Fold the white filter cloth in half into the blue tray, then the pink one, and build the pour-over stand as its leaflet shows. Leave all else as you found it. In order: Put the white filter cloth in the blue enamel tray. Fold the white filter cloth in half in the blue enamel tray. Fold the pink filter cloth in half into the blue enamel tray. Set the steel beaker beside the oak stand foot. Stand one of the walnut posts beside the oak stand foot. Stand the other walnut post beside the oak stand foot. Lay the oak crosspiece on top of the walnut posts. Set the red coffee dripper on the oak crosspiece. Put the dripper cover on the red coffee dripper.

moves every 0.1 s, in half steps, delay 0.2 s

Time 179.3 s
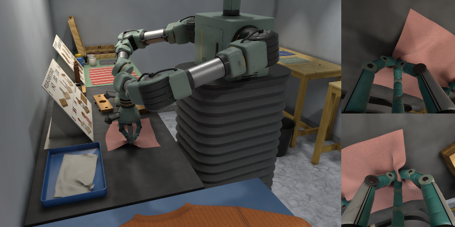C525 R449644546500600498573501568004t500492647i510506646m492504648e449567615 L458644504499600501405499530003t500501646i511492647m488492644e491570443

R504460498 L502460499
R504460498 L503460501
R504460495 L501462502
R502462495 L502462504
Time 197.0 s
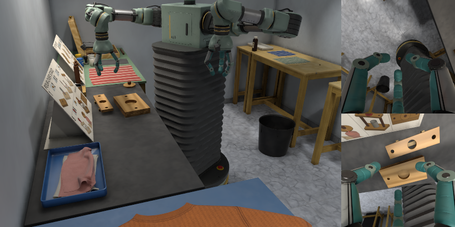C525 R417595596499600499543501590078t500453647i541523647m459523647e397537664 L549585534500600500402500479036t500526647i523486647m478487647e616541548

R382426585502510499500
R368438571502510499500
R360458564500510500500
R362496559500510500500
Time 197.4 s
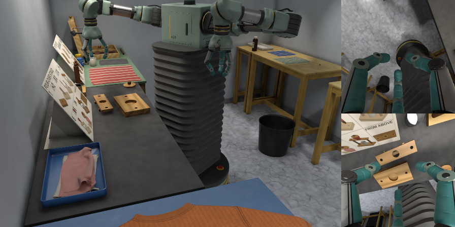C525 R399583610500600500548500588078t500453647i541523647m459524647e394529681 L549585534500600500402500479036t500526647i523486647m478487647e616541548

R369538555500508500500
R393586545500506500500
R418620534501504502500
R449640522501504502500
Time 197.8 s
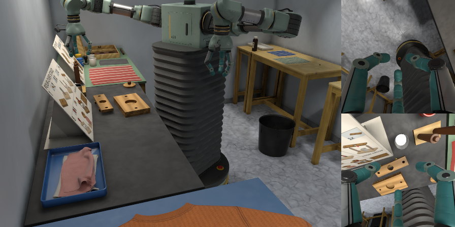C525 R378586619501600500553500585078t500453647i541523647m459523647e393531688 L549585534500600500402500479036t500526647i523486647m478487647e616541548

R471644513
R488626506
R496600505
R499560503
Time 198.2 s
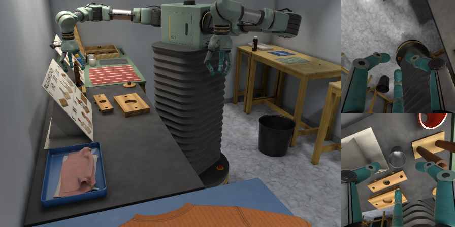C525 R371609622501600501554499584078t500453647i541523647m459523647e391544689 L548585534500600500402500479036t500526647i523486647m478487647e616541548

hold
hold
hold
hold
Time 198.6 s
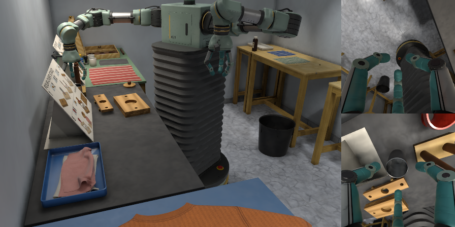C525 R370617622500600500554500584078t500453647i541523647m459523647e391548689 L549585534500600500402500479036t500526647i523486647m478487647e616541548

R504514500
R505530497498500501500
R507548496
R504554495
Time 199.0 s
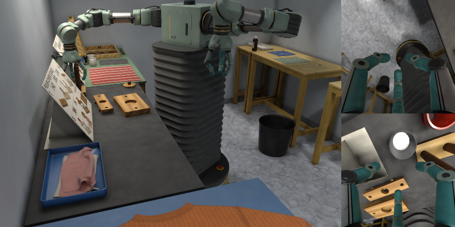C525 R371619621500600500554500584078t500453647i541523647m459523647e391549688 L549585534500600500402500479036t500526647i523486647m478487647e616541548

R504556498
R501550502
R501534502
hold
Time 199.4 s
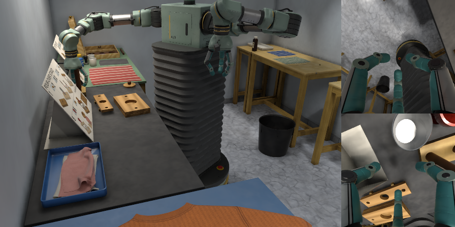C525 R371628621500600500554500584078t500453647i541523647m459523647e391554687 L549585534500600500402500479036t500526647i523486647m478487647e616541548

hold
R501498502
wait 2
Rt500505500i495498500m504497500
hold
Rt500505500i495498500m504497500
